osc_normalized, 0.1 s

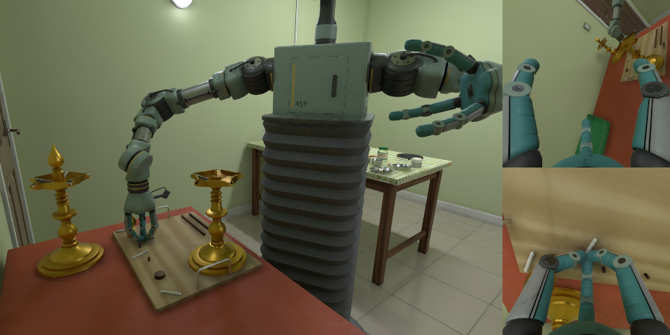R 381 -445 26, 0 0 -100, 74 67 0, 2, tips 0 -9 145, 8 5 144, -6 5 145. L 411 224 452, 25 -96 -10, -88 -18 -43, 142, tips 0 82 147, 71 -41 147, -71 -41 147. Base. Camera 974 185 459, -88 -40 -25, -41 91 1

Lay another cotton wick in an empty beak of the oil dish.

[-0.019, 0.025, 0.086, 0.000, 0.003, 0.042, 1.00, 0.000, 0.000, 0.000, 0.000, 0.000, 0.000, 0.000, 0.000, 0.000, 0.002, -0.004, 0.000, 0.000, 0.000, 0.000, -1.00, 0.000, 0.000, 0.000, 0.000, 0.000, 0.000, 0.000, 0.000, 0.000, 0.000, 0.000, 0.000]
